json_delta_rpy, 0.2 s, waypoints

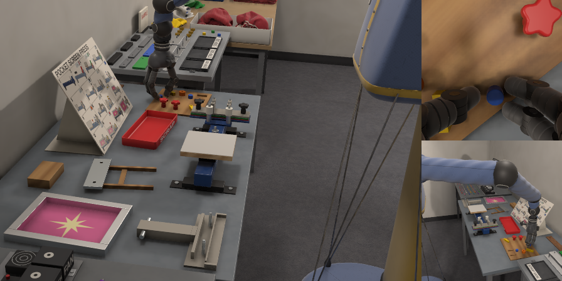R 856 -343 32, 0 0 -100, 76 65 0, 25, tips 0 -24 177, 15 23 178, -15 23 178. Base. Camera 475 1714 801, 8 -90 -42, -99 -11 5

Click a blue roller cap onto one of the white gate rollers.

{"arm": {"position": {"x": -0.2, "y": -0.1, "z": -0.1}, "grip": 0.10, "thumb": {"thumb_x": 0.0, "thumb_y": 5.0, "thumb_z": 0.0}, "index": {"index_x": 0.0, "index_y": -5.0, "index_z": 0.0}, "middle": {"middle_x": 0.0, "middle_y": -6.0, "middle_z": 0.0}}, "base": {"forward": 0.0, "left": -0.1, "turn_left": 0.0}}
